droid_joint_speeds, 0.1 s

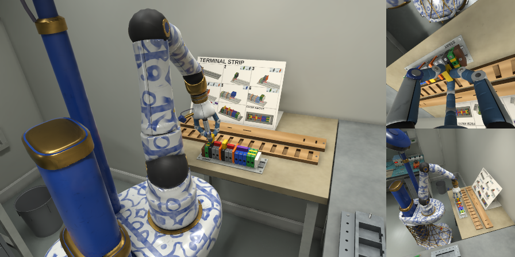R joints -59 13 -28 123 -5 47 -14, 375 160 92, 6 -16 -98, 65 75 -8, 17, tips 0 -21 147, 5 4 141, -19 12 146. Torso joints 481. Base. Camera -259 -495 675, 56 65 -51, 72 -68 -9

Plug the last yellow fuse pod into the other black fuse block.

[0.01, 0.02, 0.00, 0.00, 0.01, -0.02, -0.01, 0.99, 0.000, 0.000, 0.000, 0.000, 0.000, 0.000, 0.000, 0.000, 0.000, 0.000, 0.000, 0.000, 0.00]
